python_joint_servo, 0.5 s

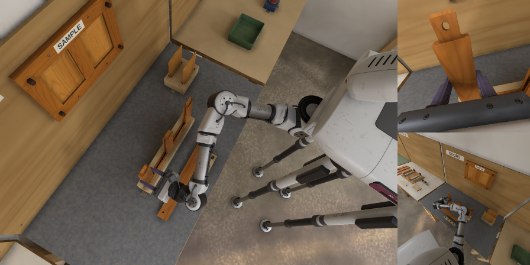R joints -30 107 -111 96 41 -100 118, 596 548 184, 94 16 -31, 17 -99 -1, 50. Torso joints 653. Base. Camera 386 633 1143, 16 -35 -92, -78 -61 9
arm.servo_j([-0.520, 1.874, -1.939, 1.680, 0.711, -1.752, 2.057])
arm.gripper.move(0.050)
torso.move(0.653)
base.move(0.000, 0.000, 0.000)

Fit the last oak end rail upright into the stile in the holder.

arm.servo_j([-0.526, 1.856, -1.950, 1.674, 0.697, -1.753, 2.057])
arm.gripper.move(0.040)
